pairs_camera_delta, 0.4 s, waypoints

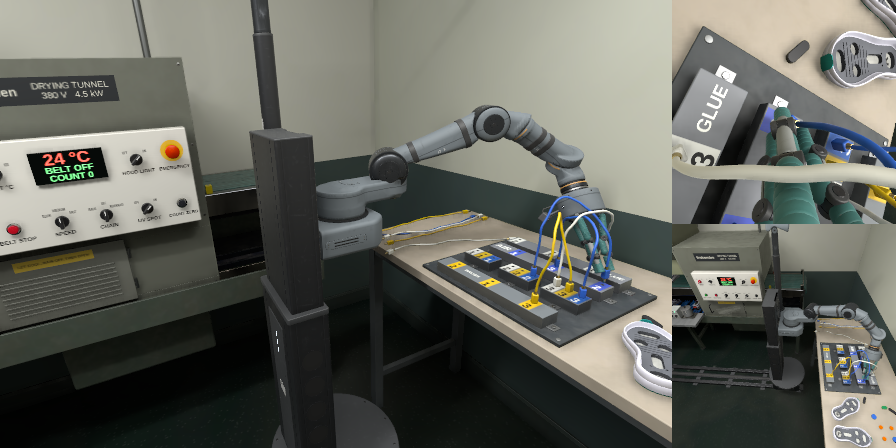R 671 109 933, 17 95 -26, 12 -28 -95, 16. Base. Camera 1385, -5 -94 -34

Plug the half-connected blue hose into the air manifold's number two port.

position x=+1 y=+14 z=+5 rotation rx=+0.2 ry=+0.0 rz=-0.1 grip=-16 | base forward=+0 left=+0 turn_left=+0.0
